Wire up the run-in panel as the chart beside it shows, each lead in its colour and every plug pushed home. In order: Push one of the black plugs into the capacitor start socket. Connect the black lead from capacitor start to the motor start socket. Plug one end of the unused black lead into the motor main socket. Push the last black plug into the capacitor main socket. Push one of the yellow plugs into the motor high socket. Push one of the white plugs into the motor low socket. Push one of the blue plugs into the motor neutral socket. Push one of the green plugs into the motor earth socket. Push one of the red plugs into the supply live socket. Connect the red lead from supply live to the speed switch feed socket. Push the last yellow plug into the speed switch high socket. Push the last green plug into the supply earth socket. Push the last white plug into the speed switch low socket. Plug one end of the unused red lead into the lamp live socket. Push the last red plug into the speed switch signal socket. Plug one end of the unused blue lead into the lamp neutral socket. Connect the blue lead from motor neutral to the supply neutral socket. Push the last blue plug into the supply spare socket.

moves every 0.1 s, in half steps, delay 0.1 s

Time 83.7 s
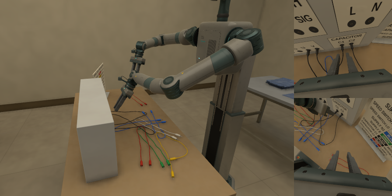C523 R472602588477594473425500566034e538532675 L448634513447583483468499595026e534573458

L627472456e535528417
L618488424499498499508e544528401
L609500402e551526391
L602508392500496500500e558524387
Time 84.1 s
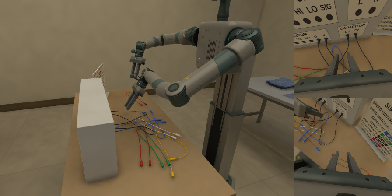C523 R472602588477593473425500566034e537532675 L468630507447583483468500595034e539577444

L599512386e565518386
L598512385e571514386
L598512385e576510389
L596512384497498500500e581506390
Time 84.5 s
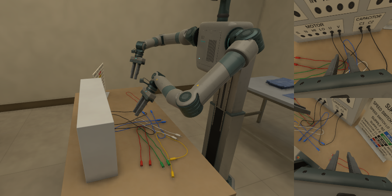C523 R472602588477594473425500566034e538532675 L486632487447583482467499594034e553581420

L598512385e588500392
L596512386e593494395
L596512386500498500500e599488395
L596514386500496500500e604484398
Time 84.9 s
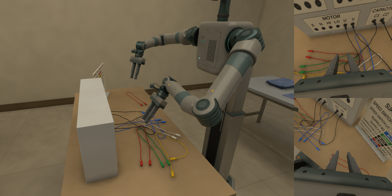C523 R472602588477594473425500566034e538531675 L499634471447583481466500594034e564581407

L596512386e610476401
L595512388e614468405
L595512388499498501500e620460408
L596512386
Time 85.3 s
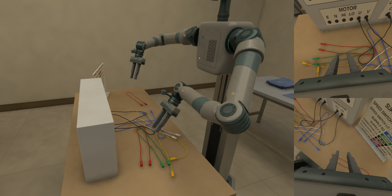C523 R472602588477594473425500566034e538531675 L514636452447583481465500594034e582578390

L596512386
L593512386500498500500
L590516389e629432435
L569524404e603440452
